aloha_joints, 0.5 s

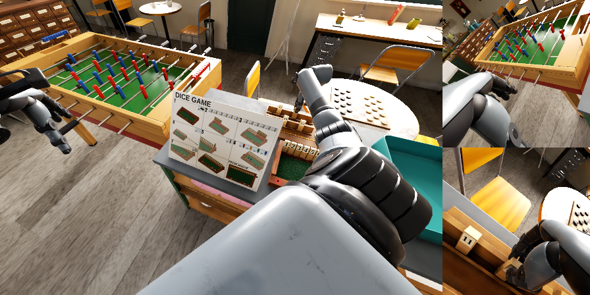R joints 15 55 15 53 37 -74 25, 433 -745 60, -16 25 -95, 51 -80 -30, 9, tips 17 34 123, 25 60 124, 6 59 124, -13 40 64. L joints 60 65 -39 134 61 -97 72, 516 123 354, 0 0 -100, -100 0 0, 96, tips 17 13 122, 29 -106 123, 6 -107 125, -18 -107 121. Torso joints 720. Base. Head -34 54. Camera 111 -41 625, 49 -33 -81, -56 -83 0
[1.050, 1.132, -0.682, 2.338, 1.070, -1.700, 1.262, 1.00, 0.017, 0.013, 0.122, 0.029, -0.106, 0.123, 0.006, -0.107, 0.125, -0.018, -0.107, 0.121, 0.256, 0.967, 0.267, 0.920, 0.651, -1.289, 0.429, 0.09, 0.017, 0.034, 0.123, 0.025, 0.060, 0.124, 0.006, 0.059, 0.124, -0.013, 0.040, 0.064, 0.720, 0.000, 0.000, 0.000, -0.594, 0.943]

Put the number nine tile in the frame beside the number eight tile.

[1.049, 1.134, -0.680, 2.340, 1.071, -1.700, 1.263, 1.00, 0.017, 0.013, 0.122, 0.029, -0.106, 0.123, 0.006, -0.107, 0.125, -0.018, -0.107, 0.121, 0.301, 1.039, 0.288, 0.922, 0.674, -1.377, 0.403, 0.00, 0.019, 0.051, 0.117, 0.024, 0.052, 0.122, 0.006, 0.050, 0.120, -0.013, 0.040, 0.059, 0.720, 0.000, 0.000, 0.000, -0.593, 0.942]
